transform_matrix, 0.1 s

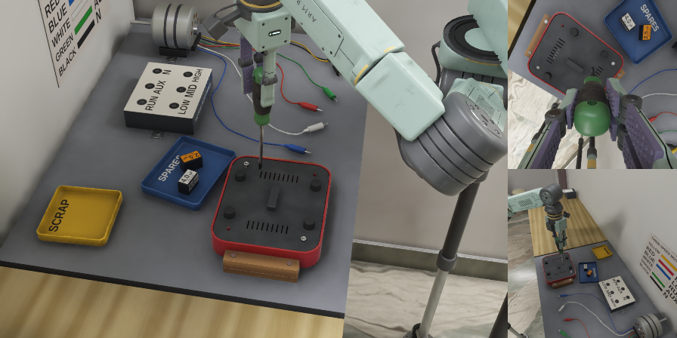R 576 31 256, -1 -1 -100, 34 -94 0, 31. Base. Camera 659 885 886, -6 -73 -68, -100 8 0
matrix: 0.940 0.341 -0.006 0.576 0.341 -0.940 -0.006 0.031 -0.008 0.004 -1.000 0.256; gripper: 0.031
base: 0.000 0.000 0.000

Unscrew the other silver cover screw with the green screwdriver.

matrix: 0.999 -0.054 -0.008 0.570 -0.054 -0.999 -0.003 0.046 -0.008 0.004 -1.000 0.256; gripper: 0.000
